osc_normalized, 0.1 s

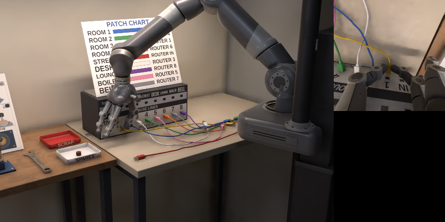R 613 243 58, 7 -4 -100, 15 99 -3, 8, tips 0 -18 175, 30 104 173, 0 14 177, -30 95 177. Base. Camera -509 1372 604, 60 -75 -29, -78 -62 0

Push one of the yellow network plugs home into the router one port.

[0.016, -0.010, 0.000, 0.000, 0.000, -0.014, 1.00, 0.000, 0.000, 0.000, 0.000, 0.000, 0.000, 0.000, 0.000, 0.000, 0.000, 0.000, 0.000, 0.000, 0.000, 0.000]
